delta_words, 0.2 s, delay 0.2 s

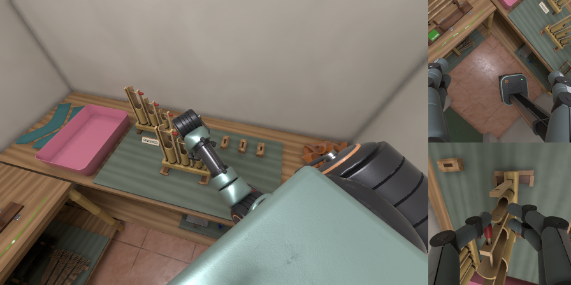R -64 643 466, 7 96 27, -24 28 -93, 20, tips 0 -19 146, 12 18 147, -12 18 147. L -519 157 -55, -9 90 43, 87 -14 47, 126, tips 0 75 145, 12 -74 147, -12 -74 147. Base. Head -38 52. Camera 877, 0 78 62, 100 0 0

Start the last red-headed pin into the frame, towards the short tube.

R left 12 away 3 close 1t500501500i500500500m500499500 L right 0 B500500500
